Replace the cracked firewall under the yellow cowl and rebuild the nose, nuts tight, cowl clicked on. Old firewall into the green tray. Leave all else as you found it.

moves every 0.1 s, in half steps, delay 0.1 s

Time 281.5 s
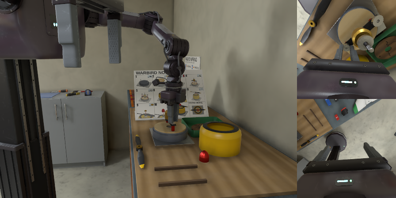C513 R480504333500600500470500405110e409409318 L525568453500600500575500566022e503463515

L497500503500610500500
L497500503500612500500e507478485
L499500502500612500500
L497498500500614500500
L497498500500612500500
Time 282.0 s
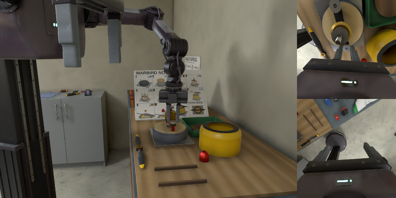C513 R480504333500600500470500405110e409409318 L525568453500600500595500470024e504458513

L497498500500604500500
L497498500500572500500
L496498502500538500500
hold
hold
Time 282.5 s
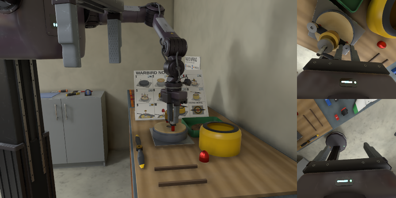C513 R480504333500600500470500405110e409409318 L524568453500600500557500418024e505455511

hold
L499498502500502500510
L499498502500502500508
hold
hold
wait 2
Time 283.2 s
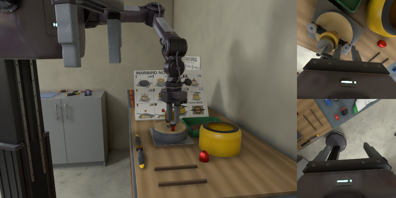C513 R480504333500600500470500405110e409409318 L524568453500600500556500417032e505455511

L497492503
L497478503
L499458502
L499436502e493464508
L506430500500478500503
L518436494500442500500
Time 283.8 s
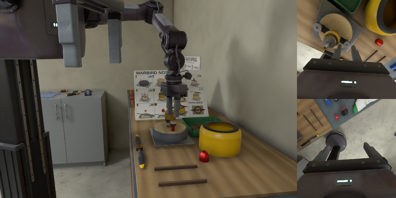C513 R480504333500600500470500405110e409409318 L525559453500600500556500417032e504450513

L529456491500414500506
L535482490502402501500
L536498489500396503503
L536504489500394500500
L536504489501394498503e511518478
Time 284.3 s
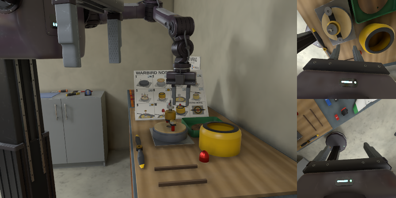C513 R480504333500600500470500405110e409409318 L533550451499600500598501481040e504450512

L535504490500394500500e511516475
L535504490498394499503
L536506489501394498500
L538506490501394498503
L536506489500394500500e512506465
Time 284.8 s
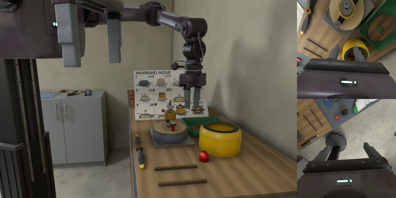C513 R480504333500600500470500405110e409409318 L543551448500600500568500573046e507455506

L535506490500394500500e513504464
L536502489501394498500e510510461
L533504489500394500505e510510461
L536504489500394497500e507516461
L536504492501394498503e507512456
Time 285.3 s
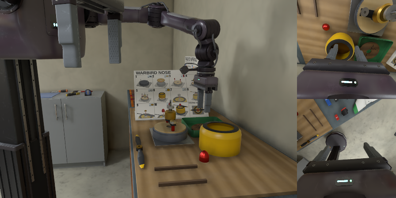C513 R480504333500600500470500405110e409409318 L554553444499600500474500597054e509458498

L536506492500394500500e505510451
L536506489500396500503e503512447
L533508489500396500500e502518446
L531512492501406498500e500526445
L524524494501420498500e498534445
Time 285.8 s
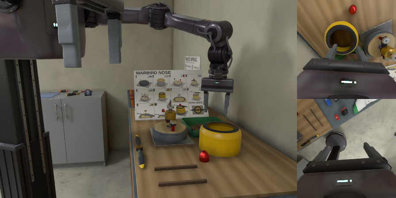C513 R480504333500600500470500405110e409409318 L564555441499600500405500531060e510461486

L515532498500446500500
L506534500498476499500
L499528502
L495520503
L496512505
